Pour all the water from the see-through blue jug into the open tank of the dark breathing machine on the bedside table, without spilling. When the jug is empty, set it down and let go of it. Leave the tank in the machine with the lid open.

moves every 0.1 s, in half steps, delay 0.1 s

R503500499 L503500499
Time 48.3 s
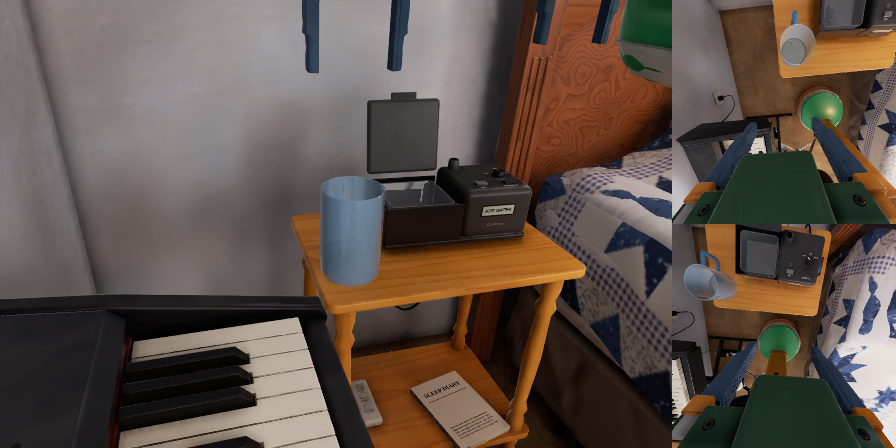C527 R573522416500600500597500526080e620484417 L503527383500600501596500527080e489489339

R503498499 L503502499
Re498500499 L503508499e499510502
Re498500499 L503516497e499520502
Re499502497 L502524496e501528503
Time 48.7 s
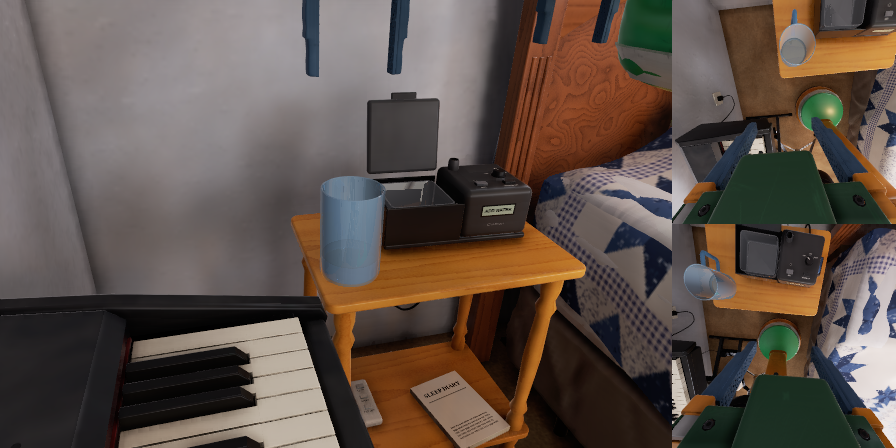C527 R573522416500600500597500526080e620484417 L503529383500600501596500527080e489491339

Re497502497 L501530498e499532502
Re498502495 L503534499e501538503
Re498502495 L503536499e501540503
Re499502493 L503538499e500536500
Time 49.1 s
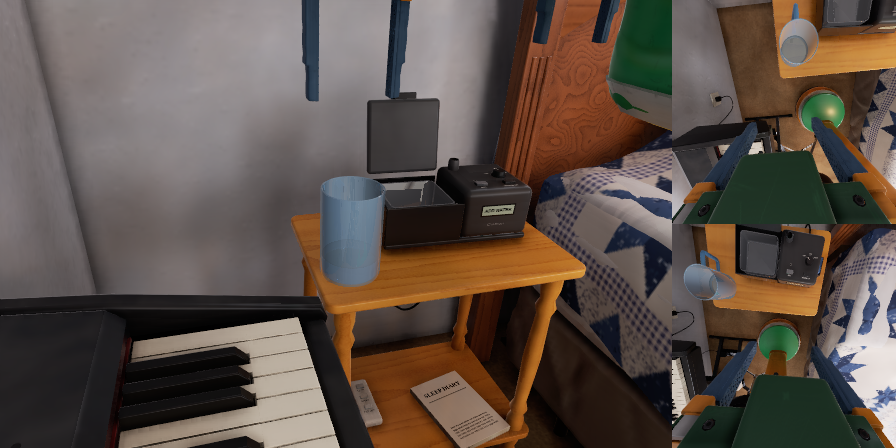C527 R573522416500600500597500526080e620484417 L503536383500600501596500527080e489497339

Re497504492 L503536499e499538502
Re498504490 L502530496e501538503
R503502499e497504492 L503526497e499528502
Re498504495 L503518499e499520502
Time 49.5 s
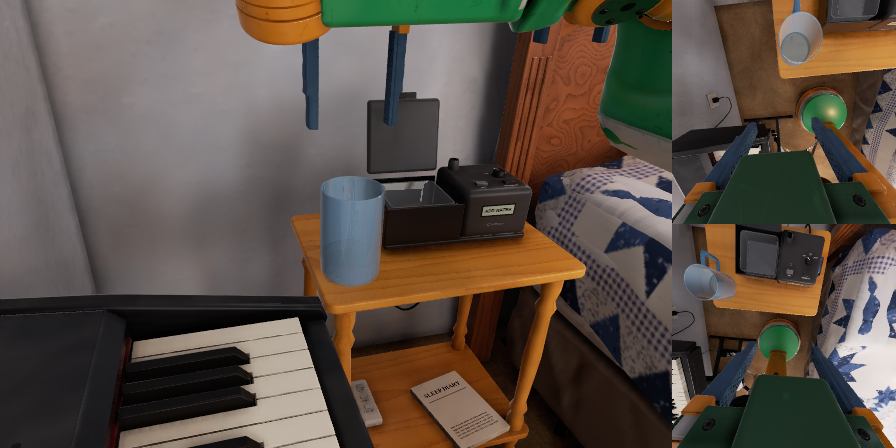C527 R573522416500600500597500526080e620485415 L503544383500600501596500527080e489506339

L503508499e500510500
hold
hold
hold
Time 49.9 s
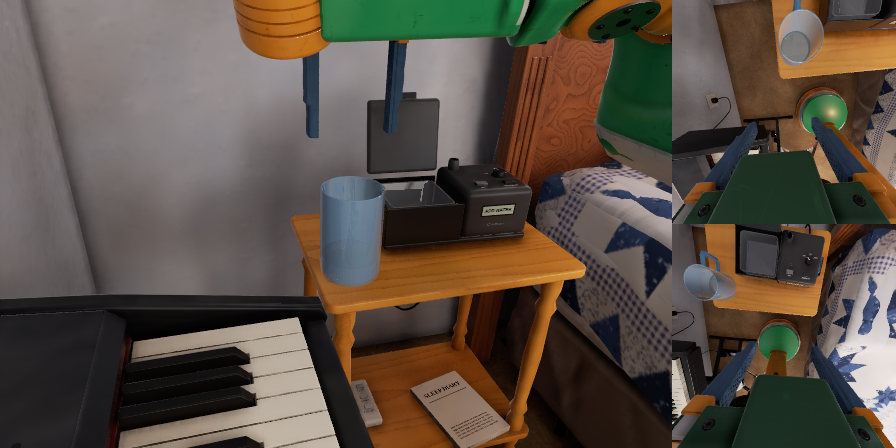C527 R573522416500600500597500526080e620485414 L503545383500600501596500527080e489507339

R501498498 L504506511503500497470
R503494499e500490496 L508512526510500491500
R503490499e502484495 L509520548517498486500e498500499
R503486497e501482494 L510528572523496482500
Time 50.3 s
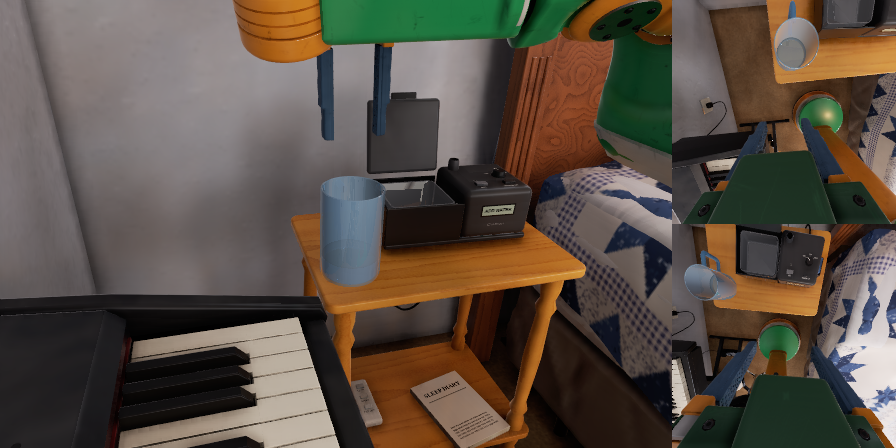C527 R573521416500600500597500526080e620484414 L503547387505600505596494527050e489507339

R503482497e499482493 L508536591524492485500
R503478499e498480490 L504544600521490492500
R503476499e496480489 L502548604514492504500
R503476499e494480489 L503548602509496515500
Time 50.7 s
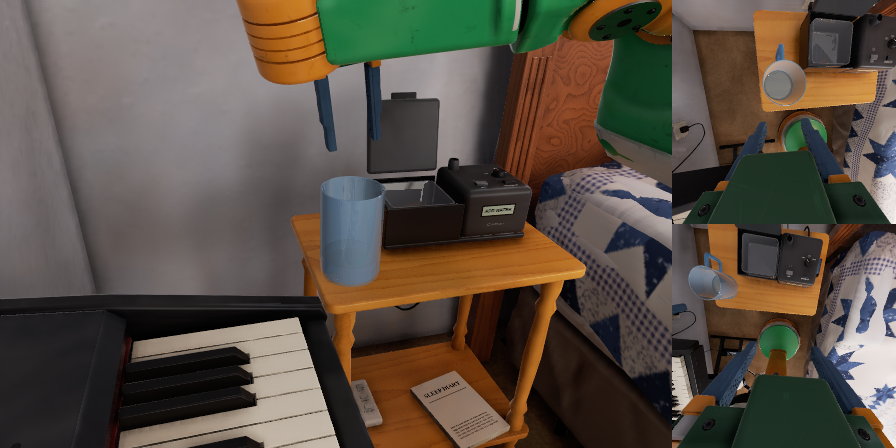C527 R573516415500600501597500526080e620479412 L504557409512597519594483530050e491515350

R503478499e497480488 L499544596509500524500
R503478499e497482488 L494540587513502525500
R503480497e496484489 L492532573514504522500
R503484497e498486490 L490524557514506517500
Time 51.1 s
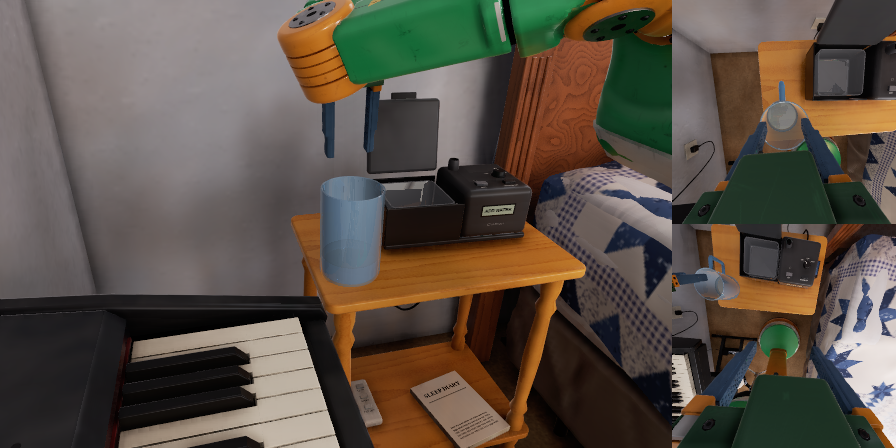C527 R573512416499600500597500526080e619476410 L503565426499597523596494528050e496520362

R502488496e497488492 L492516538511506514500
R501492498e498492495 L497510523508504508500
Re499496497 L500504511505502504500
L501500503
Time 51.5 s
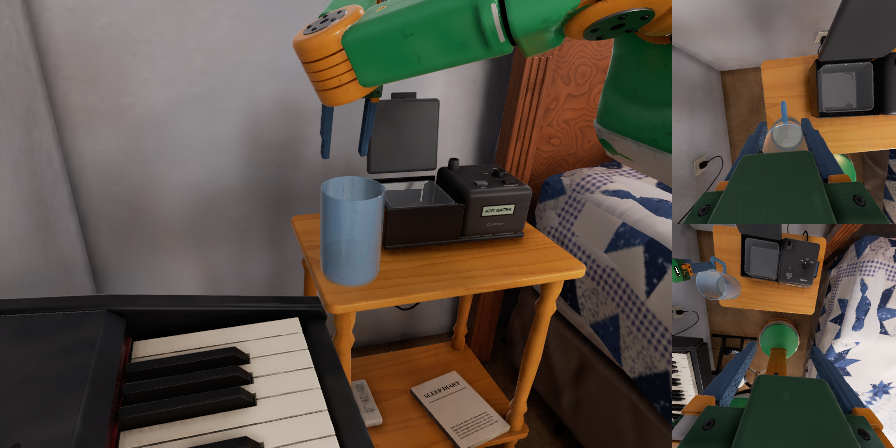C527 R573510416500600500597500526080e619473408 L502568434493595529597500524050e499521366

hold
hold
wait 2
R505500498 L503498497
R506500496
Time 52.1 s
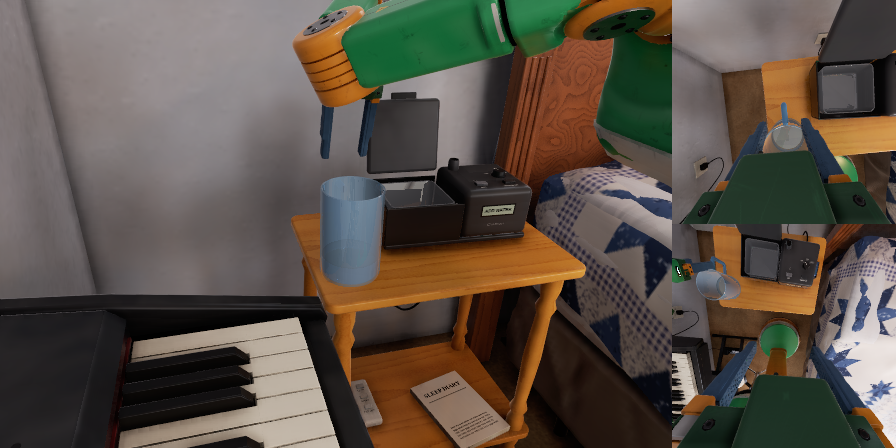C527 R573510416500600500597500526080e619473408 L502568434492595530597500524050e499521366

L503498497
hold
hold
L500516504
L500536511500498500500
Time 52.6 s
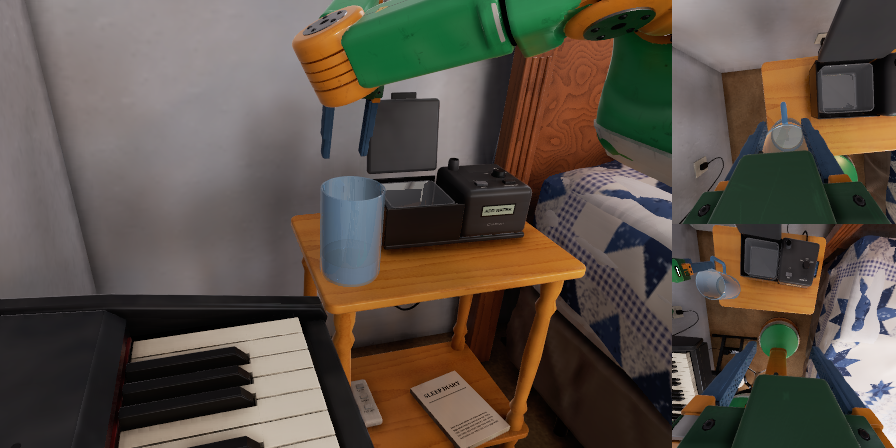C527 R574510415500600500597500526080e619473408 L502568434492595530597500524050e499521366

L501556518
L498568523
L498574525502498501500
L497570523
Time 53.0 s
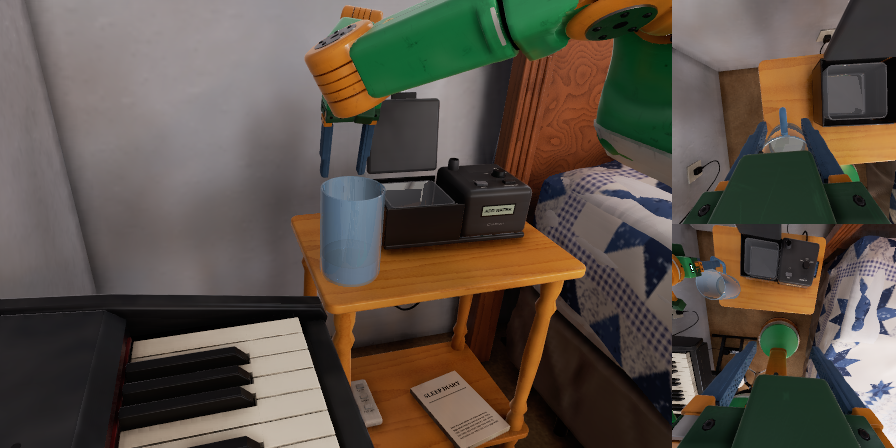C527 R574510415500600501597500526080e619473408 L501579438492595529597500525050e503525369

L497558516
L499546513
L500530509
L499518506
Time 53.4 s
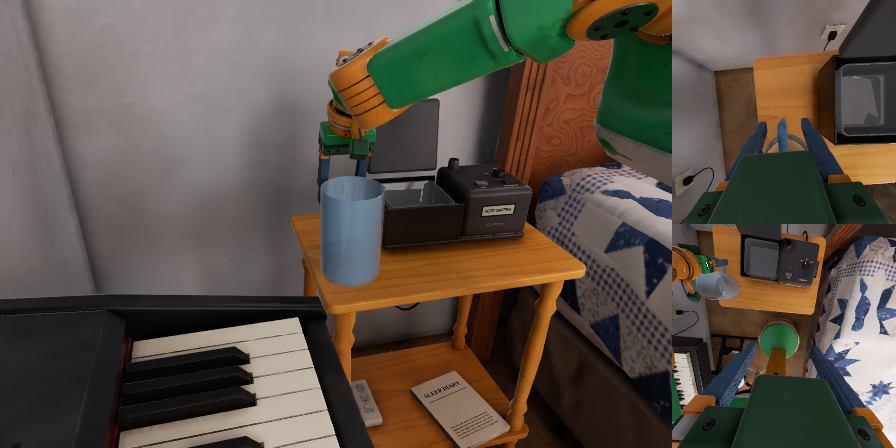C527 R574510415500600501597500526080e619473408 L500592442492595529597500526050e508529373

hold
hold
L503498499
L503500499500500500460
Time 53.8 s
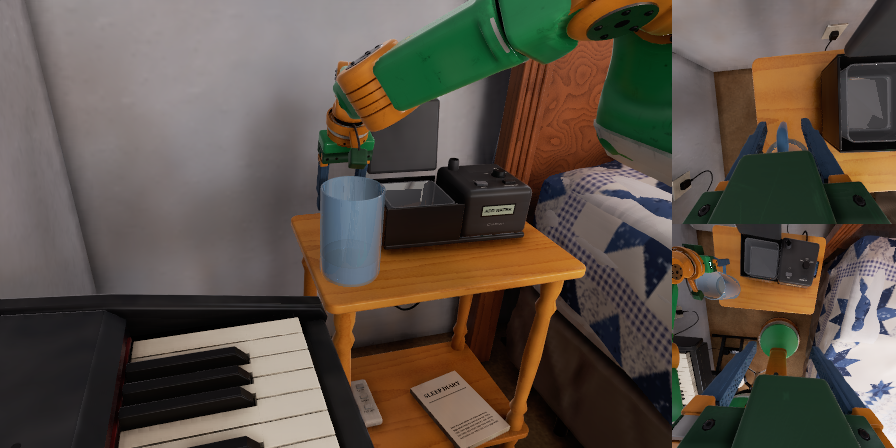C527 R574510415500600501597500526080e619473408 L500594443492595530597500526050e510529374

L503498499500500500460
L503498497500500500460
L502498496500500500475
hold
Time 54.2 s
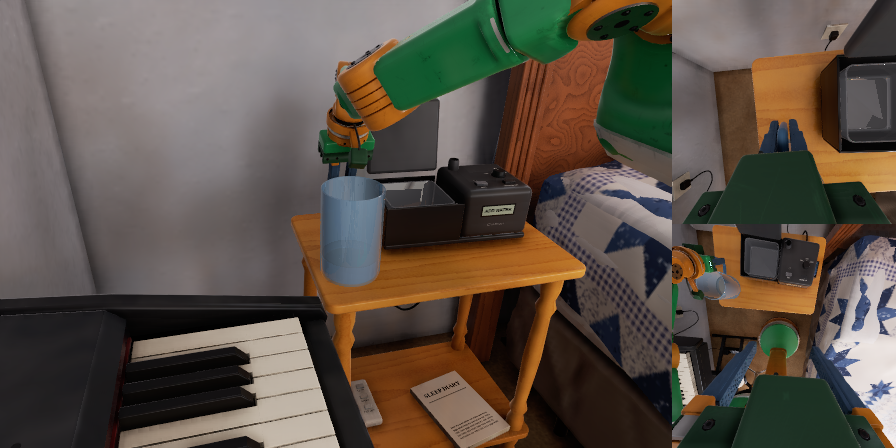C527 R574510415500600500597500526080e619473408 L500594443492595530597500526012e510529374

hold
hold
hold
L503494499
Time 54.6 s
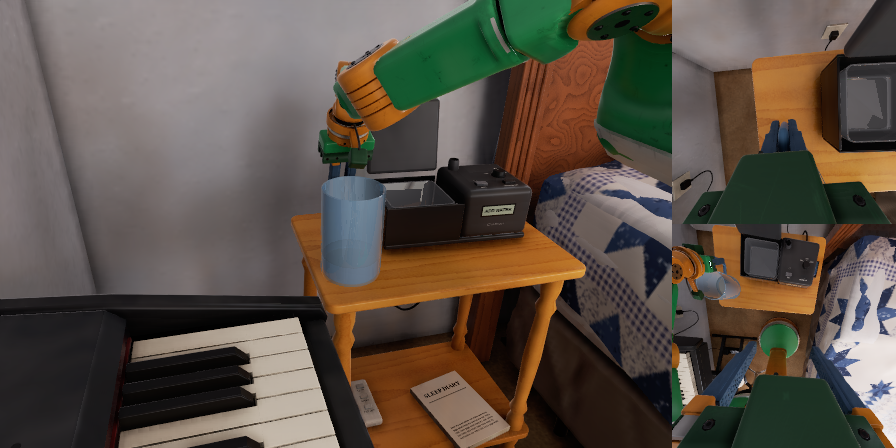C527 R574510415500600500597500526080e619473408 L500594443492595529597501526012e510529374

L501490498500498500500
L494484495500488500500
L487480490500476500500
L476486485500460500500
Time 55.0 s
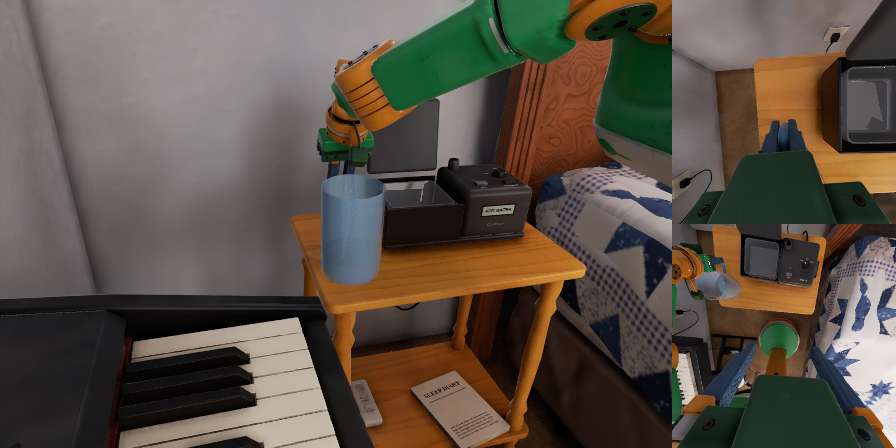C527 R574510415500600500597500526080e619473408 L499593443491595530596500529012e509529374

L466492478497448501500
L463494470497440501500
L463496464497436501500
L468496459497434501500
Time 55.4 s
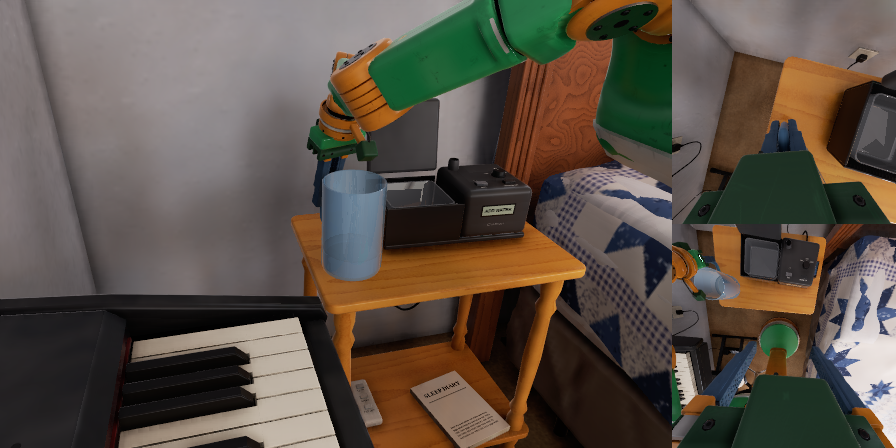C527 R574510415500600500597500526080e619473408 L491591438479595524575500566012e508529372

L471496457497434501500
L477496453497434501500e496496498
L483496449498434499500
L489496447498434499500
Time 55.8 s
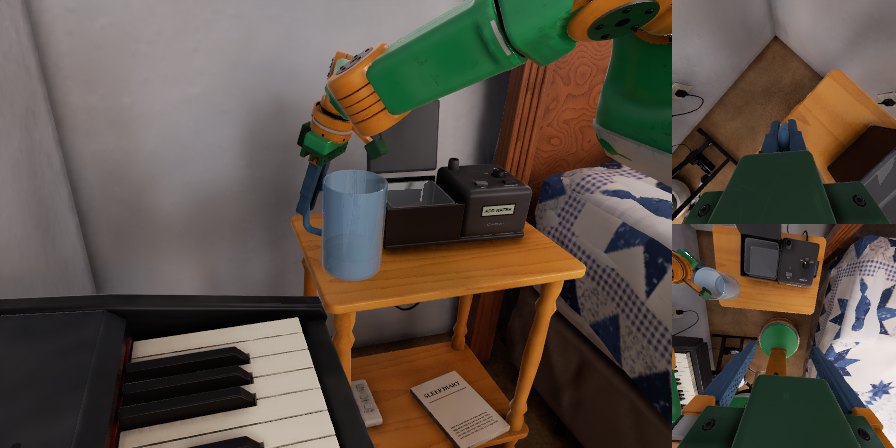C527 R574510415500600500597500526080e619473408 L486592431471595513541500591012e507530371

L495498447498434499500
L502496446498434499500
L508496447496434498500
L513496447498434499500
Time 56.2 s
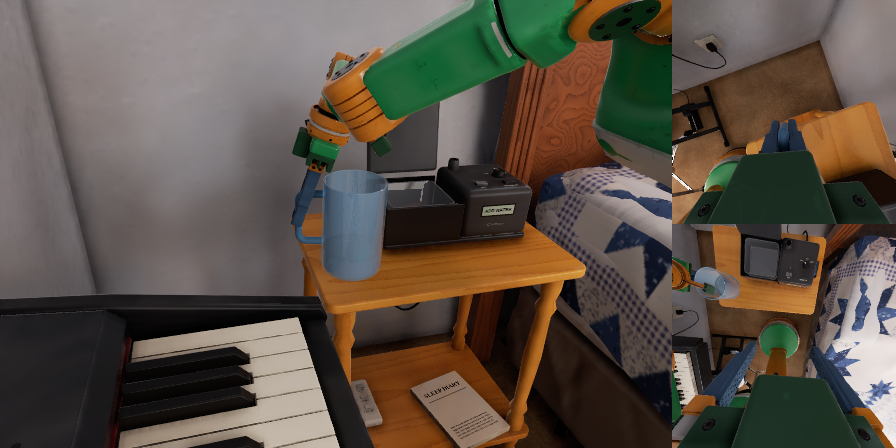C527 R574510415500600500597500526080e619473408 L484591420468595499493499600012e506531369

L520496450499436497500
L526496452499436497500
L530498457498436499500
L530498463498444499500
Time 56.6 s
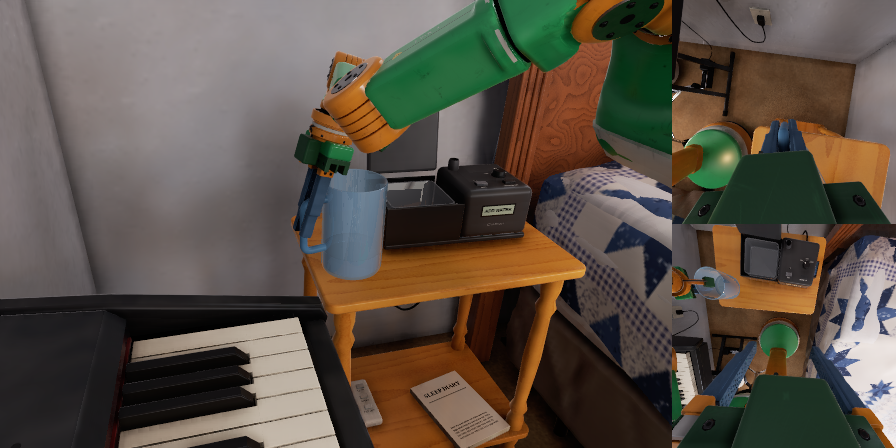C527 R574510415500600500597500526080e619473408 L487591410473595484447499585012e507533367

L528498471499452497500
L524504480501464498500
L516512488501478498500
L510512493e500500500
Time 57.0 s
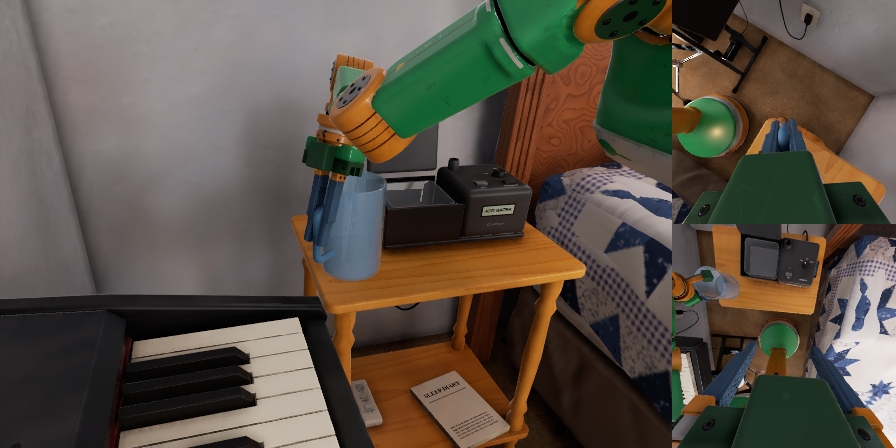C527 R574510415500600500597500526080e619473408 L492592403480595475420499561012e509536367

L505506498e497496501
L503502499503500499500e497498501
hold
hold
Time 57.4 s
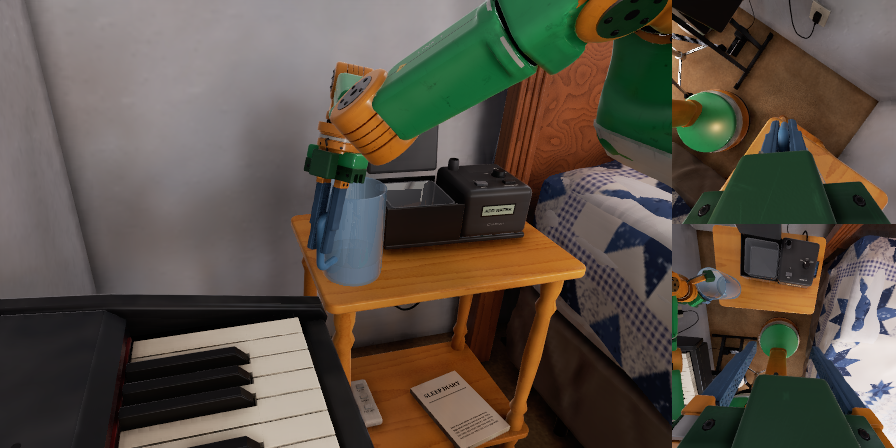C527 R574510415500600501597500526080e619473408 L493594403482595475418500557012e509536366

hold
L503500499500500500528
hold
L501500498
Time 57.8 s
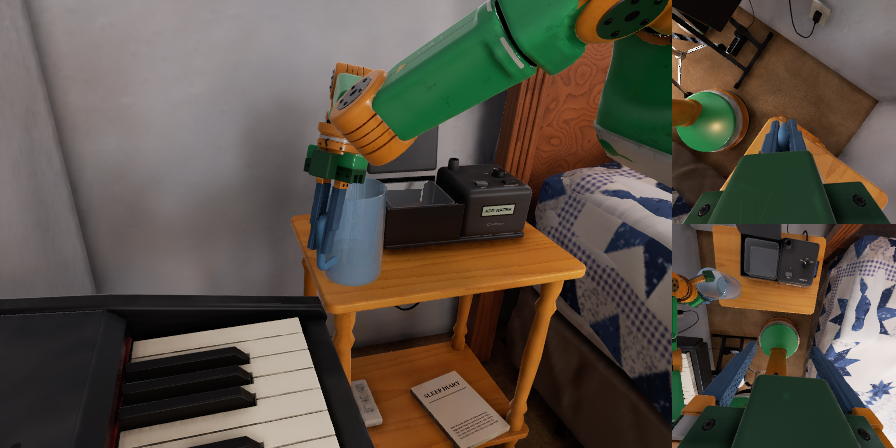C527 R574510415500600500597500526080e619473408 L493594403482595475418500557017e508536366

hold
L503500499503500499510
L503502499511500494500
L504510502523498484500
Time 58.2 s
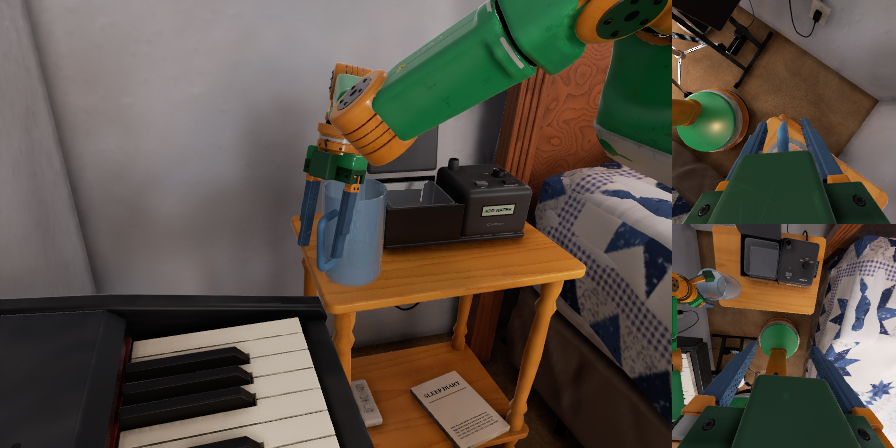C527 R574510415500600500597500526080e619473408 L493595403483595475418500558050e508536366

L508518506536500474500
L510520511547500468500
L510520513550500465500
L511518516553500464500
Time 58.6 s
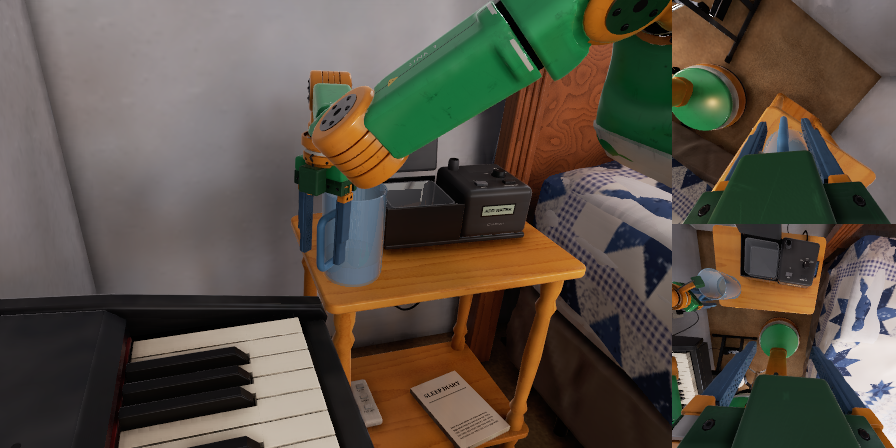C527 R574510415499600500597500526080e619473408 L495598404500600499418500557050e504538354

L514518517553500464500
L512516516549500469500
L509514515541498472500
L507512510531498479500
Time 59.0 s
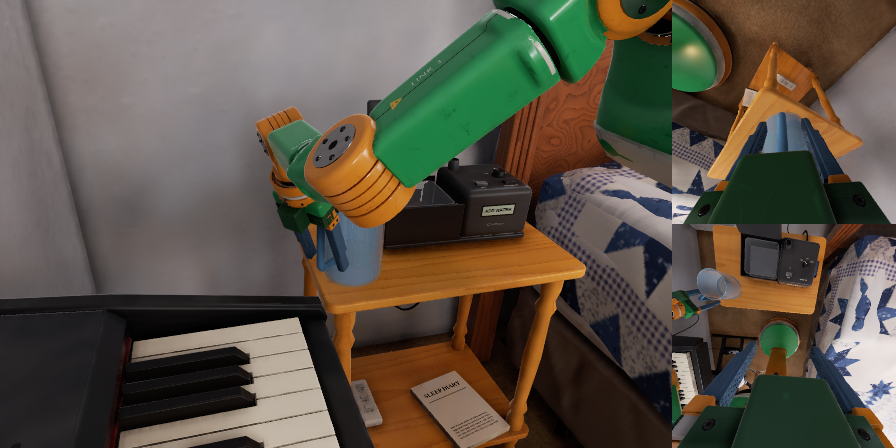C527 R574510415499600500597500526080e619473408 L497603408525590536418500558050e504541340

L506508507521500487500
L505504504511500494460
L504500502504500500460
L503500499500500500460
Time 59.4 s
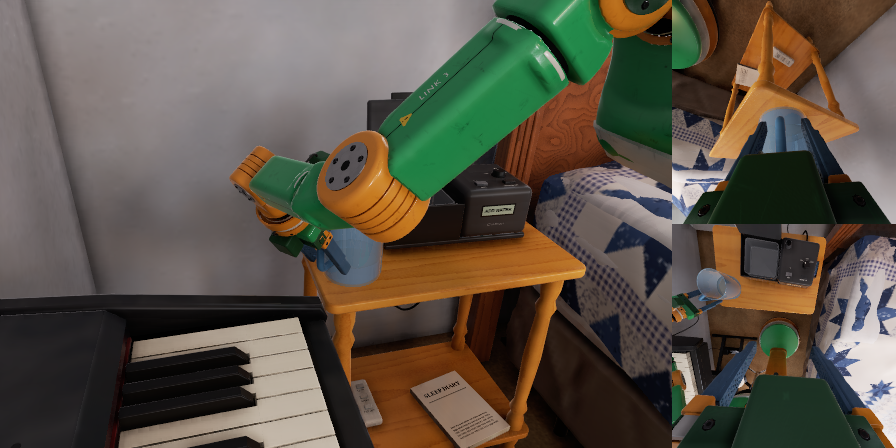C527 R574510415500600500597500526080e619473408 L498605410535579550418500557042e506543340

L502498496500500500479
hold
hold
hold
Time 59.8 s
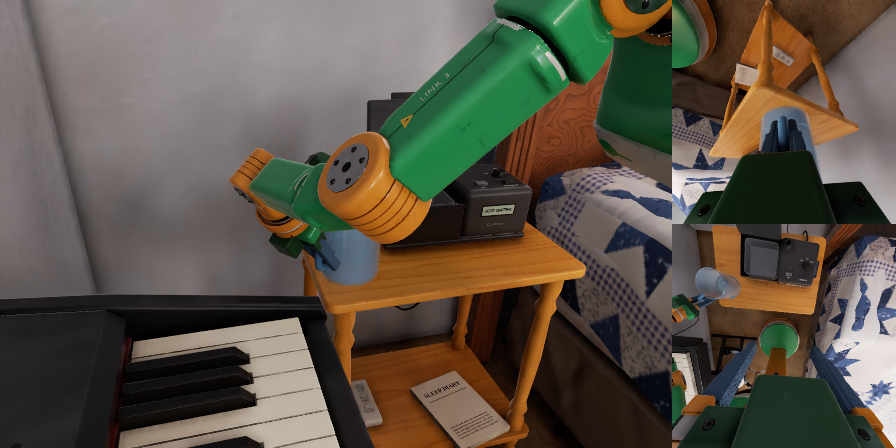C527 R574510415500600500597500526080e619473408 L498605410535579551418500557012e507543339

hold
L503490499
L503478499
L504456500
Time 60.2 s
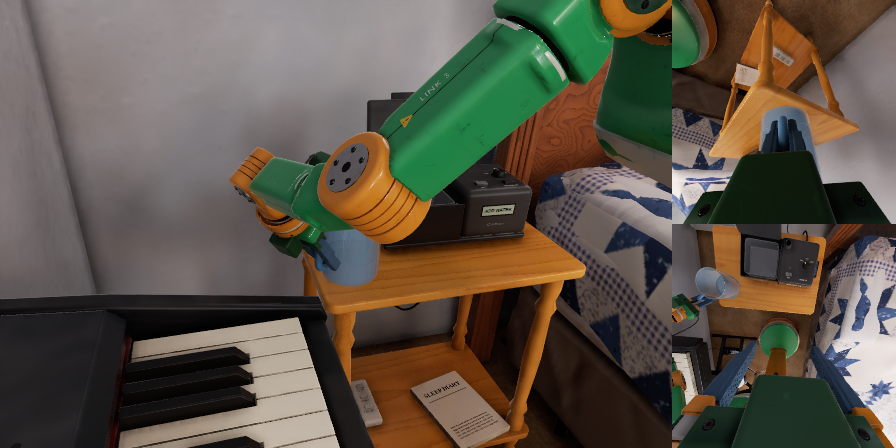C527 R574510415500600500597500526080e619473408 L498604410535579550418500557012e506543339

L505438502
L508422508501498503500
L511414516501494507500
L512416527502490514500
